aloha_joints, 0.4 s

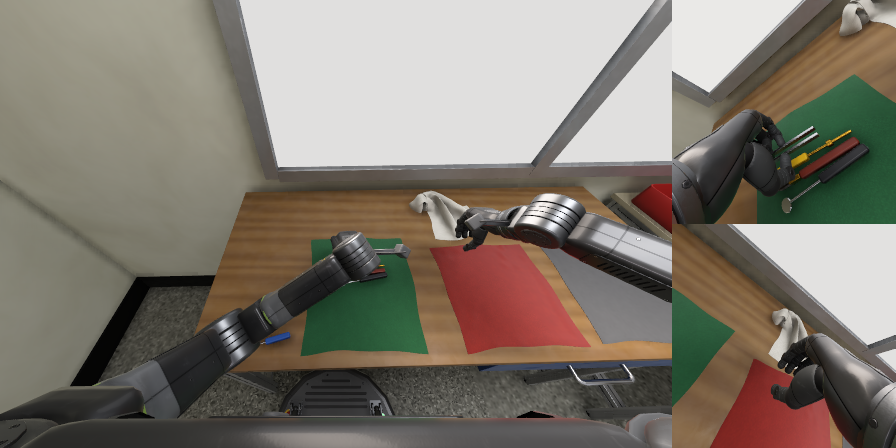R joints 54 79 -64 122 51 -60 52, 425 -340 972, 0 1 -100, 100 -2 0, 26, tips 15 27 125, 21 67 125, 4 67 125, -13 67 122, -27 70 109. L joints 31 1 -57 104 -9 -101 59, 419 -46 894, 4 1 -100, -100 -8 -5, 4, tips 18 -33 106, 18 -60 108, 6 -45 63, -10 -42 56, -22 -42 51. Torso joints 356. Base. Head 0 49. Camera 72 -3 1445, 66 0 -76, 0 -100 0
[0.542, 0.018, -0.994, 1.810, -0.153, -1.755, 1.032, 0.05, 0.018, -0.033, 0.106, 0.018, -0.060, 0.108, 0.006, -0.045, 0.063, -0.010, -0.042, 0.056, -0.022, -0.042, 0.051, 0.944, 1.372, -1.115, 2.135, 0.882, -1.043, 0.914, 0.27, 0.015, 0.027, 0.125, 0.021, 0.067, 0.125, 0.004, 0.067, 0.125, -0.013, 0.067, 0.122, -0.027, 0.070, 0.109, 0.356, 0.000, 0.000, 0.000, -0.001, 0.849]

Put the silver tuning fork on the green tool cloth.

[0.565, -0.014, -1.099, 1.722, -0.149, -1.721, 1.144, 0.00, 0.018, -0.036, 0.104, 0.019, -0.055, 0.106, 0.006, -0.045, 0.063, -0.011, -0.042, 0.056, -0.021, -0.041, 0.052, 0.945, 1.372, -1.114, 2.137, 0.883, -1.046, 0.915, 0.27, 0.015, 0.027, 0.125, 0.021, 0.067, 0.125, 0.004, 0.067, 0.125, -0.013, 0.068, 0.122, -0.027, 0.070, 0.109, 0.355, 0.000, 0.000, 0.000, -0.001, 0.848]
